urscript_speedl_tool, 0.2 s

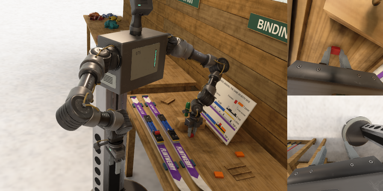R -69 883 1025, 0 100 0, -50 0 86, 58. L 390 994 1514, 0 100 0, 87 0 49, 27. Base. Camera 1836, 3 44 90, 100 -8 0

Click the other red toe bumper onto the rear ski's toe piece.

speedl(in_tool([0.000, 0.000, 0.000, 0.00, 0.00, 0.00]), a=5) # right
rq_move(121) # right
speedl(in_tool([-0.002, 0.000, 0.000, 0.00, 0.00, 0.00]), a=5) # left
rq_move(255) # left
set_base([0.000, 0.000, 0.00])
